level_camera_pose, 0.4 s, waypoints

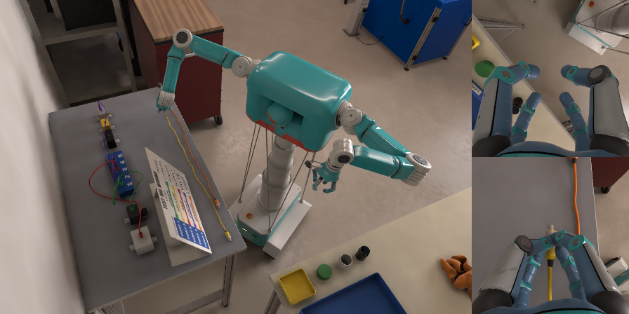R -312 1364 1413, -24 77 59, 86 44 -24, 4, tips 0 -2 121, 6 0 123, 0 15 122, -15 0 122. L 395 1148 785, -13 99 1, -61 -9 79, 39, tips 0 26 123, 26 0 123, 0 -26 123, -26 0 123. Base. Camera 1419, 5 78 62, 100 -6 0
R422841603476577559586544476004t500500500i500500500m500500500r500500500 L599787446487599501439491579039t500500500i500500500m500500500r500500500 B500500500

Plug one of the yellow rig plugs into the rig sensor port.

R414832600498592540574528439000t500518486i471500475m500472480r527500480
